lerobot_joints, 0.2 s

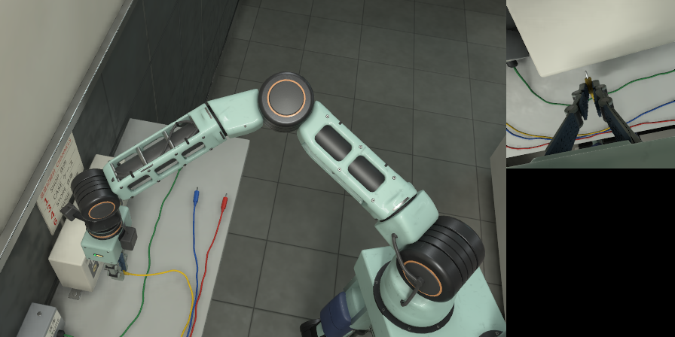R joints -124 -68 -115 83 -63 70 38, 574 -196 68, 0 0 -100, -36 -93 0, 10. Torso joints 436. Base. Camera 455 337 1123, -16 -57 -81, -98 19 6
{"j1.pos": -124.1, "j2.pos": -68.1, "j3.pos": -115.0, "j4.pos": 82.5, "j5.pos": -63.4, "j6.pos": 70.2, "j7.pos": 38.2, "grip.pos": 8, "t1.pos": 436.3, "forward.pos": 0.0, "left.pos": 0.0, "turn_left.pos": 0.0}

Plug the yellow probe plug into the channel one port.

{"j1.pos": -124.0, "j2.pos": -68.1, "j3.pos": -114.9, "j4.pos": 82.5, "j5.pos": -63.4, "j6.pos": 70.2, "j7.pos": 38.1, "grip.pos": 0, "t1.pos": 436.3, "forward.pos": -0.2, "left.pos": 0.2, "turn_left.pos": 0.0}
